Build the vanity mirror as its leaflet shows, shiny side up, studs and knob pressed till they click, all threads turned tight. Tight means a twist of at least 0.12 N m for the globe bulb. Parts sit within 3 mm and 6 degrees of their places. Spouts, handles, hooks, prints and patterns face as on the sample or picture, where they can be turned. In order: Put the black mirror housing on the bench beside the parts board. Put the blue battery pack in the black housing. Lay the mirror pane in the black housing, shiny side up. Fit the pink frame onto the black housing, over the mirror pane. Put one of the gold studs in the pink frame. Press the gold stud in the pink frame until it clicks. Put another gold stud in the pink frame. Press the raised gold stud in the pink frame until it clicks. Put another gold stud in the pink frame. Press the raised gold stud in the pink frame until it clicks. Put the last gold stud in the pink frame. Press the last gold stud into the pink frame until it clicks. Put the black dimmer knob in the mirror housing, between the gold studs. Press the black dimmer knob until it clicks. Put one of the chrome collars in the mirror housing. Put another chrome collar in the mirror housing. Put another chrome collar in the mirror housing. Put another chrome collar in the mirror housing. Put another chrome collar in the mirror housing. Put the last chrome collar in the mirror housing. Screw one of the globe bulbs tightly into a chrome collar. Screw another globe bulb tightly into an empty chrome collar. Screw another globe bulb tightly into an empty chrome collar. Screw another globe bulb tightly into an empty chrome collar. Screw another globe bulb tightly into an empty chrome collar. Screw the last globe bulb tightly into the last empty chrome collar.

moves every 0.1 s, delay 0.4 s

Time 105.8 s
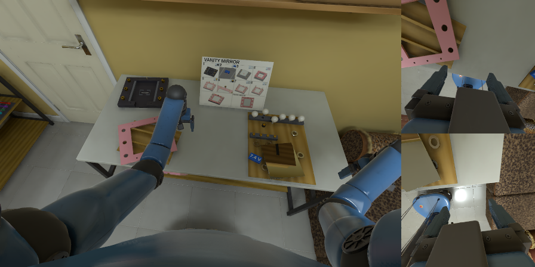C557 R660687315500600500600500495094e595639269 L477687375500600500600500495094e459636298

hold
B501502499
B504505495
B509511490
B513517485
B517522480
B521526476
R498499501 B525531473
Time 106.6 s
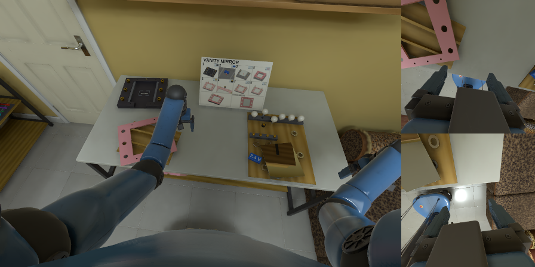C557 R659688316500600500600500495094e594639270 L477687376500600500600500495094e458636299

B527534469
B530537465
B532539463
B534542462
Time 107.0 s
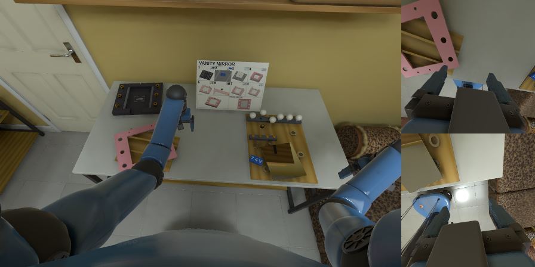C557 R660687315500600500600500495094e595639269 L477687375500600500600500495094e459636298

B535543461
B536543460
B536543459
B535543460
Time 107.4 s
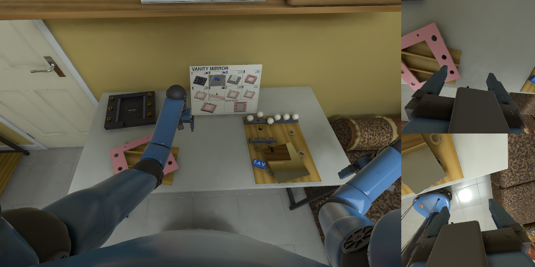C557 R659687315500600500600500495094e595639270 L477687376500600500600500495094e459636298

B534542461
B533540463
B530537466
B527534469
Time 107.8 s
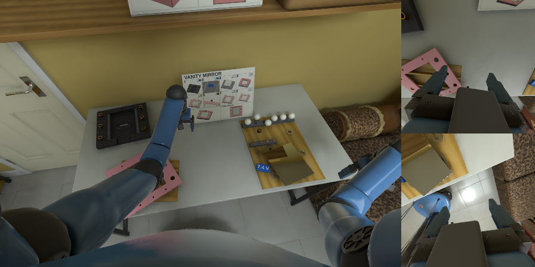C557 R660687315500600500600500495094e597639269 L478687375500600500600500495094e461636295

B524530472
B521526475
B518522480
B514518484
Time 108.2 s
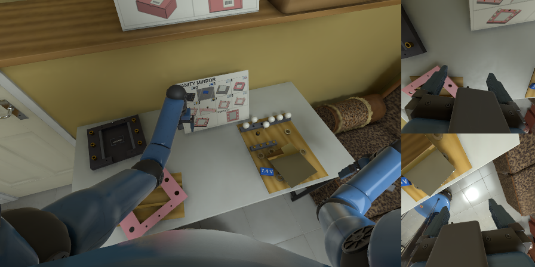C557 R660687315500600500600500495094e596639269 L478687375500600500600500495094e460636297

B509512489
B504506494
L501498498
hold
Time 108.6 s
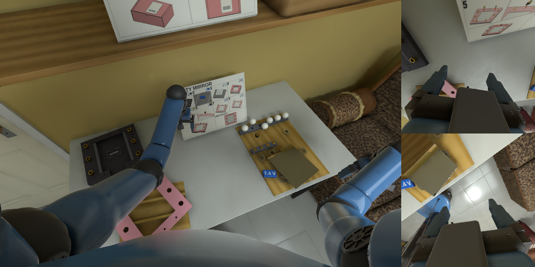C557 R660687315500600500600500495094e595639269 L478687375500600500600500495094e460636297

hold
hold
hold
hold
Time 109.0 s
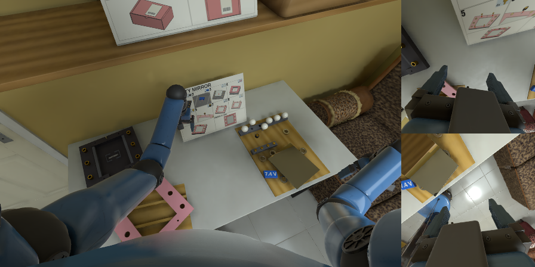C557 R660687315500600500600500495094e595639269 L478687375500600500600500495094e460636298

R499501500 L499502500
R500508499e500508500 L500507499e500508500
R501516499e500517500 L501515499e500517500
R501522499e500522500 L501522499e500522500
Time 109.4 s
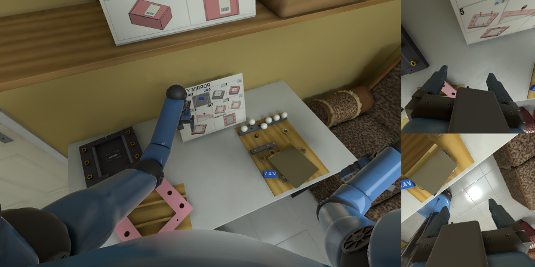C557 R660687315500600500600500495094e595639269 L477687375500600500600500495094e459636298

R500524500e500521500 L500524501e500521500
R499524501e499520500 L500524501e500520500
R499519501e500520500 L499519500e500520500
R500510500e501517500 L499511500e500518500
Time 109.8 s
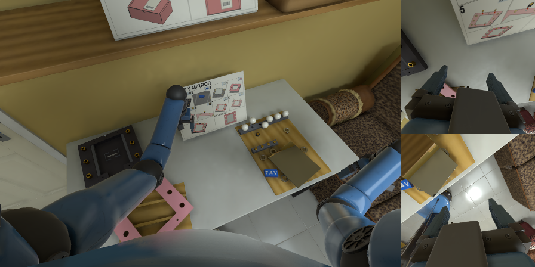C557 R660688315500600500600500495094e595639269 L477688375500600500600500495094e459636298

L500503499
R500500499
hold
hold
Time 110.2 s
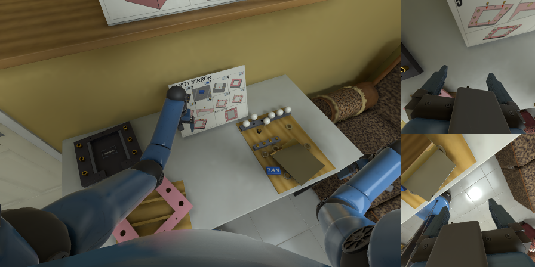C557 R660688315500600500600500495094e595639269 L477688375500600500600500495094e459636297

hold
R497500493500501500500 L493501499500499500500
R495501485500502500500 L485502498500498500500
R491502474500503500500 L473503496500496500500
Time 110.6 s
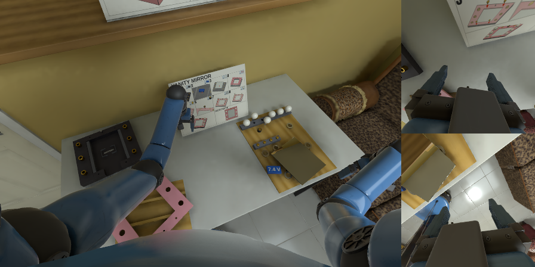C557 R660687315500600500600500495094e595639269 L478687375500600500600500495094e459636298

R487502463500505500500 L462505494500494500500
R484503455500506500500 L455506492500493500500
R482504452500506500500 L451506492500493500500
R482504451500506500500 L450507492500492500500
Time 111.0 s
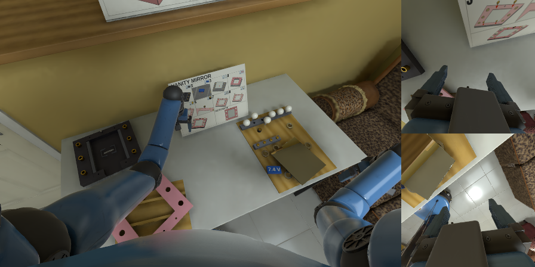C557 R657688309500600500600500493094e591642265 L471688374500600500600500499094e456638296

R483504451499507500500 L450507492500492500500
R483505452499507500500 L451507492500492500500
R483505452500506501500 L450507492500492501500
R483504451500506501500 L450507492500493501500
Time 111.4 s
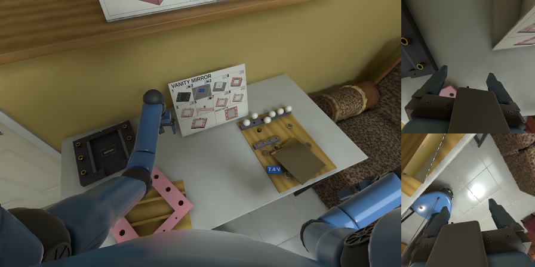C557 R650689288500600501599500483094e580649253 L450691371500600500599500510094e448641292

R483504450499507500500 L450507492500493500500
R483505451499507500500 L450507492500492500500
R483504451499506500500 L450506493500492501500
R483504451499506500500 L450506493500492501500
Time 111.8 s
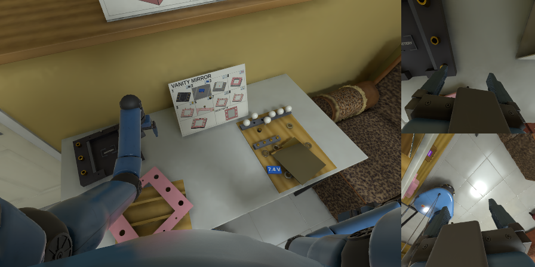C557 R643691267500600501596500474094e568652244 L428694368500600500598500522094e440642289

R483505452499506500500 L451507493500492500500
R484505455499506500500 L450507493500492500500
R487503460499505500500 L451506492500493501500
R490502470499504500500 L454507493500493501500
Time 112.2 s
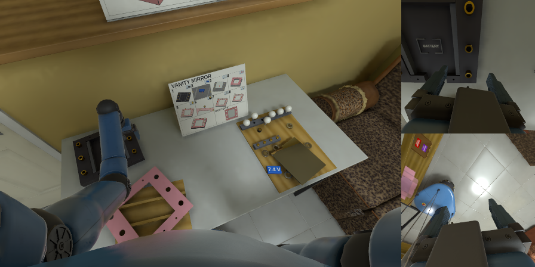C557 R636693248500600501594500465094e560653241 L408697365500600500595500532094e434642289

R494502480500503501500 L461508494500494500500
R498501491 L475510496500496500500
R500500497499500500500 L489511498500498501500
R501501500 L497507499
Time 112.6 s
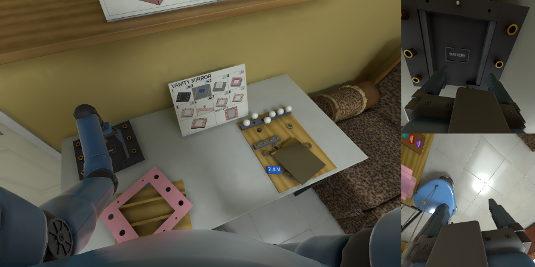C557 R629695228500600500590500457094e552653241 L384701361500600500590500544094e422637291

hold
hold
hold
hold
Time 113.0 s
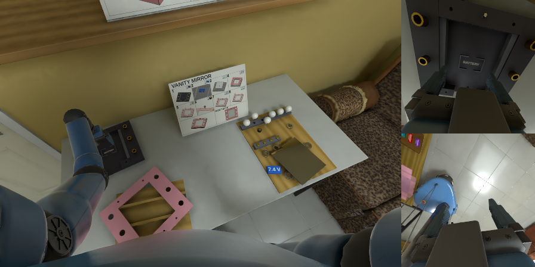C557 R628695225500600500590500456094e552653241 L377705360500600500588500548094e419635292

hold
R500499499
R501499499
hold
R500500500
hold
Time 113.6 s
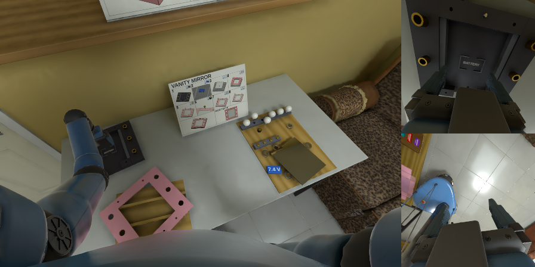C557 R628695225500600500590500456094e552653241 L377705360500600500588500547094e419635292

hold
L501505501
L502511502
L503519503
L503524504
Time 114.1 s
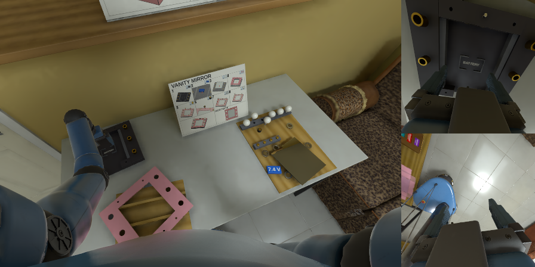C557 R628695225500600500590500456094e552653241 L377705360500600500588500547094e419635292

L503523503
L502519502
L501514501
L500510500
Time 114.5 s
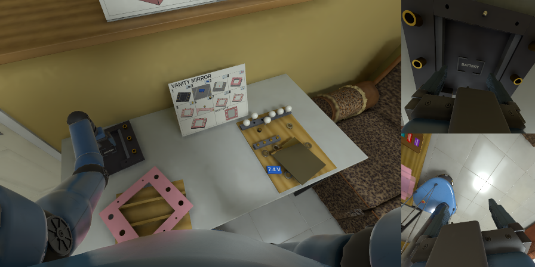C557 R628695225500600500590500456094e552653241 L378711361500600500588500547094e418633295

L500505500
hold
L500502499500501500460
L500502499500501500460
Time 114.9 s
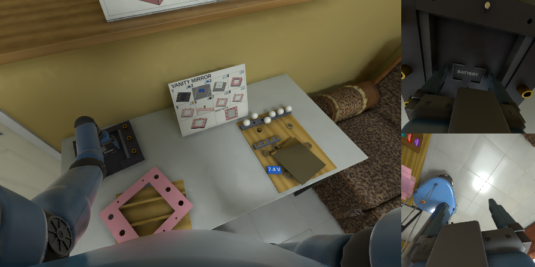C557 R628695225500600500590500456094e552653241 L379719361500600500588500547094e416630298

L500502499500500500460
hold
hold
L501502499500500500460
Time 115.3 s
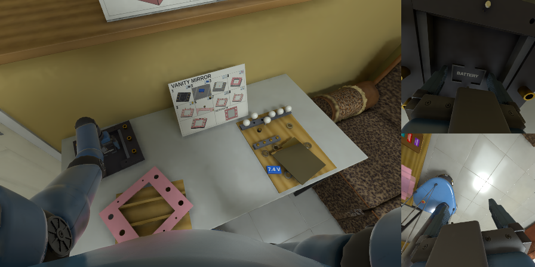C557 R628695225500600500590500456094e552653241 L378719362500600500588500547094e416630298

L500502499500500500490
L500502499500500500490
L500502499500500500490
hold
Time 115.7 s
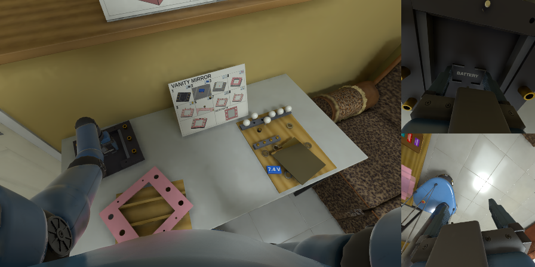C557 R628695225500600500590500456094e552653241 L378719362500600500588500547074e416630298

hold
hold
hold
L500496499
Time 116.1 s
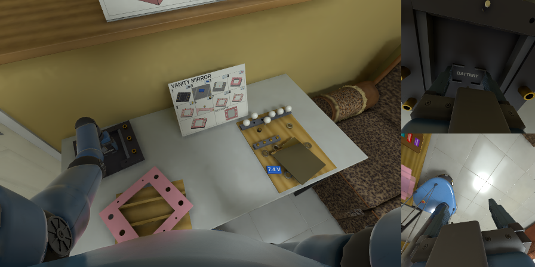C557 R628695225500600500590500456094e552653241 L378719362500600500588500547074e416630298

L502488498
L512478495
L524468492
L537461487501501500500
L544463484
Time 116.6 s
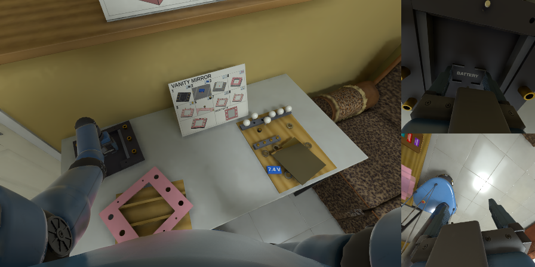C558 R629695225500600500590500456094e553653240 L380719360500600500588500547074e418633295

L546469483
L545474483500501500500
L544475484500502500500
L545475484
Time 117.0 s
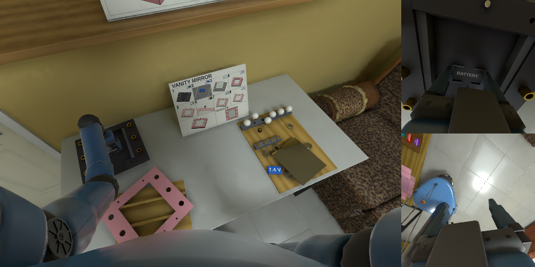C558 R629695225500600500590500456094e553653241 L391708356500600500588500547074e426641286

L547476484
L549477484501502500500
L550479484
L549481485500502499500
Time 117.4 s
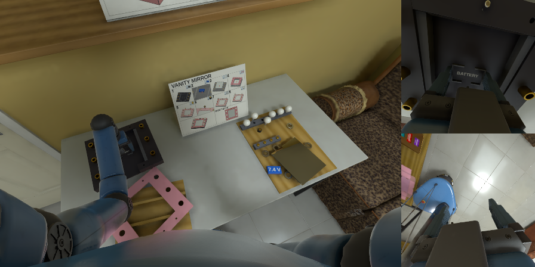C558 R629695225500600500590500456094e553653240 L411699348500600500589500546074e437648274

L550484487500502499500
L551487489
L551490491501502500500
L552492493
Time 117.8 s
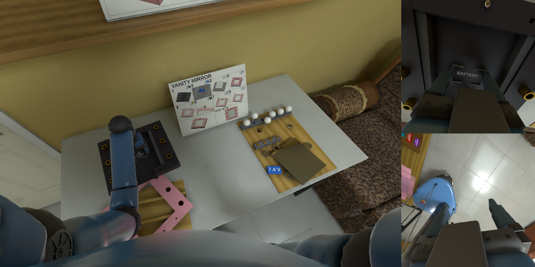C557 R628695225500600500590500456094e552653241 L432692342499600500589501545074e444651265

L553495494500502499500
L553498497500503499500
L553502500
L552504502501502499500
